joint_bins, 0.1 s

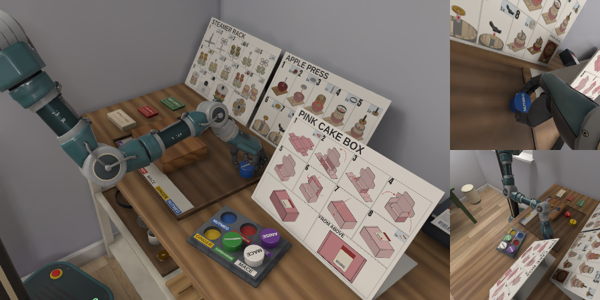R joints 8 30 18 81 3 -67 37, 488 -542 45, 0 -1 -100, 58 -82 1, 42, tips 15 18 124, 24 75 125, 6 75 125, -10 40 64, -21 39 57. Torso joints 801. Base. Camera -353 -976 812, 68 42 -60, 53 -85 1

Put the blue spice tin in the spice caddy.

128 129 129 132 129 123 127 72 128 129 128 128 126 128 128 127 128 128 128 127 129 129 127 128 128 128 128
